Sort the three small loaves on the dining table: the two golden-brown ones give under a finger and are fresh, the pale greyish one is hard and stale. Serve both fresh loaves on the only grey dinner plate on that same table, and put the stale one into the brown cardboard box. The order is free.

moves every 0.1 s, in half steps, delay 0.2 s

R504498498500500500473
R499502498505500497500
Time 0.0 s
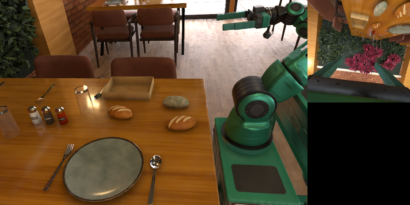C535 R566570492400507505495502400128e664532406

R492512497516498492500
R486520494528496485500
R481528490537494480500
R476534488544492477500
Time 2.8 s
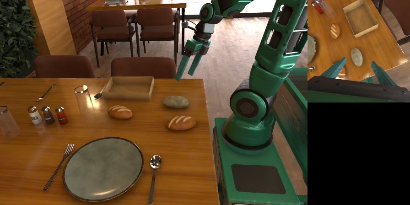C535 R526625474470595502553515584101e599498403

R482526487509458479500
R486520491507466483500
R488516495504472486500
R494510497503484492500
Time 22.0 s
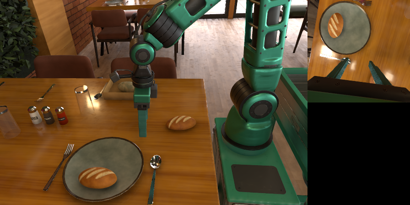C535 R489631405498600502500498600080e576497408

R582500583501492472500
R577500577500492475500
R564500566500494478500
R554500555501496481500
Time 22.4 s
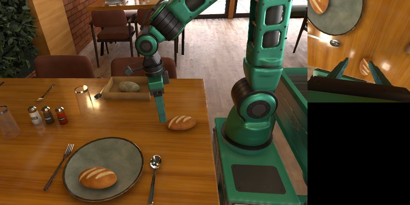C535 R506632423516599501494500600080e578497410

R541500544501496486500
R528498528502498490500
R514498513502500495500
hold
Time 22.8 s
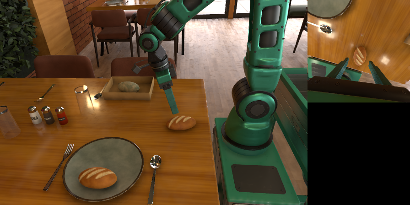C535 R514632432526597501492501600080e576497411

hold
hold
R508520503502500499524
R514544504501500497500
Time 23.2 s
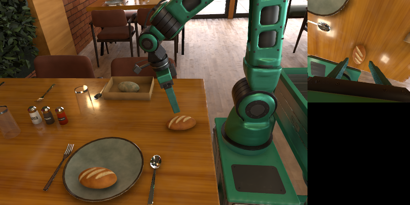C535 R515632433527596502491500600080e576497411

R521568505501500497500
R525576505501500497500
R524570503
R519556501
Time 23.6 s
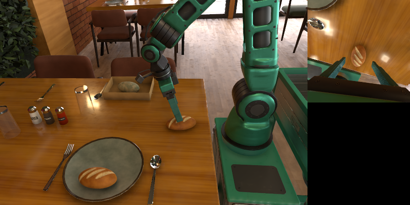C535 R519645434530595503492500600104e565499413

R516540501
R512528501
R507512501
hold
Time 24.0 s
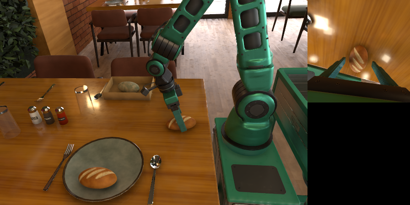C535 R522655434530595503491500600104e556500414

hold
hold
R502498499501500502460
R502498499501500502460
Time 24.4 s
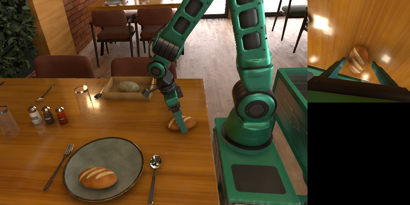C535 R522656434530595503491500600104e556500414

R502498499500500500460
hold
hold
R501498502500500500481
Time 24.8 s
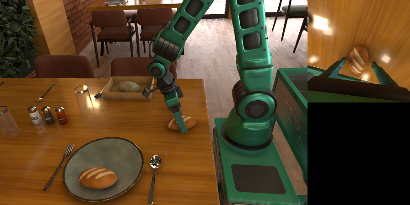C535 R522656434529596503492500600065e556500414

hold
hold
hold
R502498499
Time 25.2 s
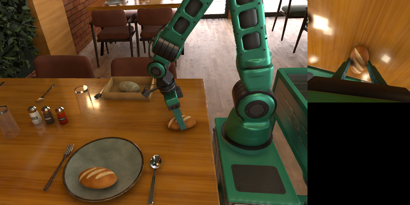C535 R522656434530596503492500600059e556500414

hold
hold
R502480499
R498460496
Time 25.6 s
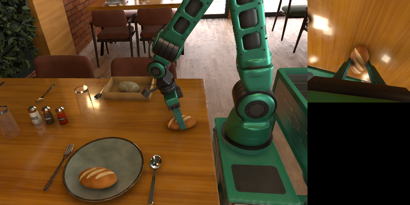C535 R522656434529596503492500600059e556500414

R492442493
R481432485500502500500
R458432472500506500500
R437444458498508501500
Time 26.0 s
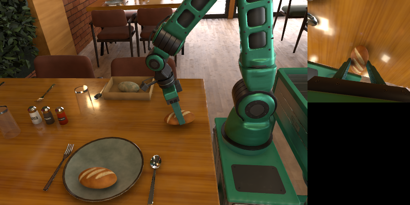C535 R519645432529596503492499600059e566498412

R422468451498508501500
R415486446499508503500
R415498446501510502500
R414498444499510503500
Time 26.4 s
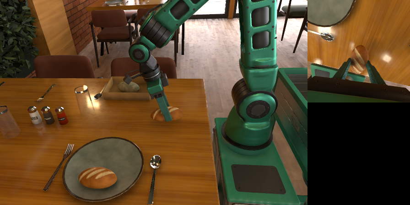C535 R501637421528596501499499600059e562499411

R409500444499510503500
R411500443499510503500
R414500444499508503500
R414500444497508504500
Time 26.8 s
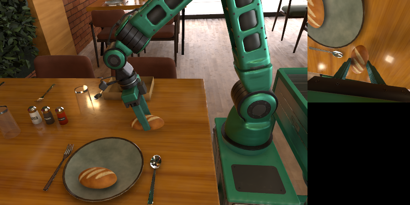C535 R483637410527596499506499600059e547503410

R412502445498510505500
R415506446500510504500
R436508459
R472506481499502503500
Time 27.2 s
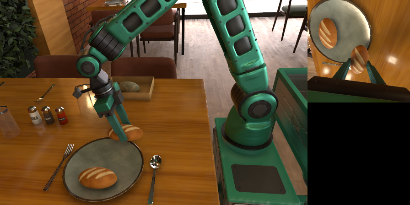C535 R464638398525597498512499599059e533508409

hold
hold
R485506490500502500500
R468512478500504500500
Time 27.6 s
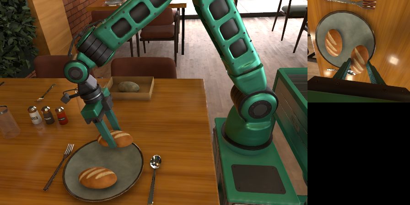C535 R460639395524597497513500599059e530510408

R462514475498504501500
R469508480
R480506488
hold
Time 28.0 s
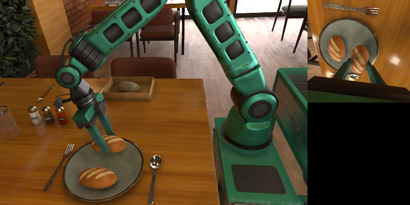C535 R453642391524597496516500599059e523514408

hold
hold
R502516499
R502534499
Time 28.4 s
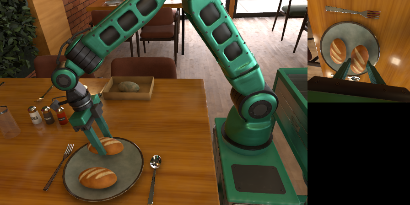C535 R452643390524597496516500599059e522514408

R502542499
R502534499501502502500
R502526499
R502516499
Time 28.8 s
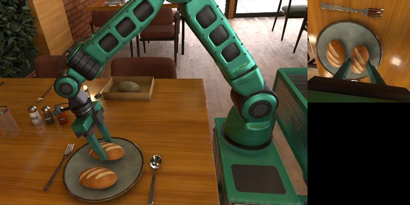C535 R452651390524597496516500599059e518517407

R502508499
hold
hold
R503498501500500500522
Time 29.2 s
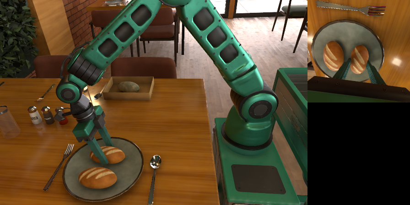C535 R452653390523597496517500599059e517518407

hold
hold
hold
hold
hold
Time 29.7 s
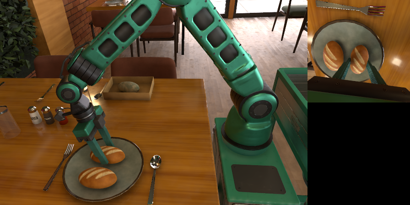C535 R452653390524597496517500599081e516518407

R502488499
R497472499
R496452500
R494436501
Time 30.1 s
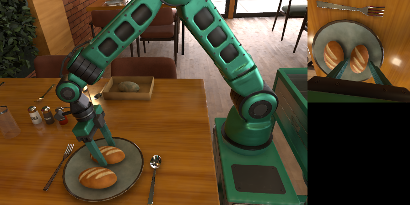C535 R451651390523597496517500599081e518517407

R490418503
R488408504
R490408503
R491420500
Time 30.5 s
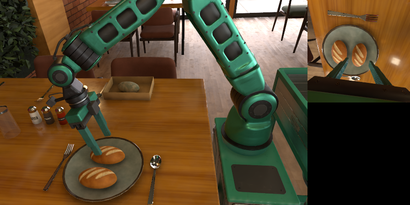C535 R449634391523597496517500599081e524513408

R492432502
R494448501
R498466501
R502484499
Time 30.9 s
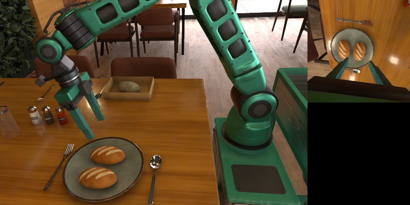C535 R446619391523597496517500599081e528511408

hold
hold
hold
hold
hold
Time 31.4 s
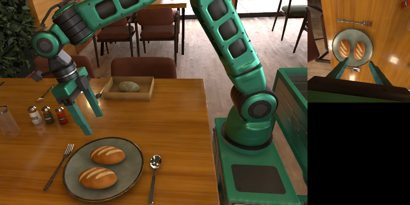C535 R446618391524597496517500599081e528511408

hold
hold
hold
hold
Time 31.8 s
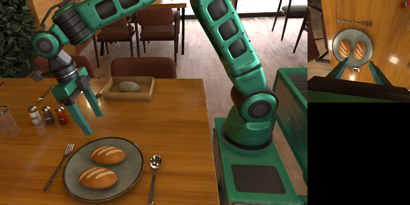C535 R446618391524597496517500599081e528511408

hold
hold
hold
hold
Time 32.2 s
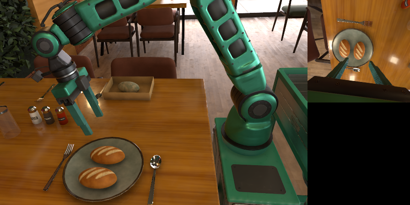C535 R446618391524597496517500599081e528511408

done
